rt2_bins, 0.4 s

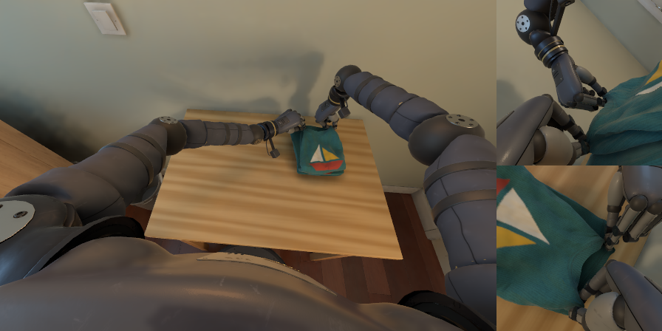R 673 -203 861, 11 -62 -78, 4 79 -62, 0, tips 15 40 125, 16 54 126, 6 45 63, -10 43 56, -22 41 51. L 658 -89 849, 48 -57 -67, -38 55 -74, 0, tips 14 -40 125, 17 -53 126, 6 -45 63, -10 -43 56, -22 -41 51. Camera 115 15 1432, 48 11 -87, 22 -98 0

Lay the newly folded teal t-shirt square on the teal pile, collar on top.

0 127 123 126 125 129 128 255 128 128 128 128 128 128 128 128 128 128 128 128 128 128 128 128 123 129 128 128 128 255 128 128 128 128 128 128 128 128 128 128 128 128 128 128 128
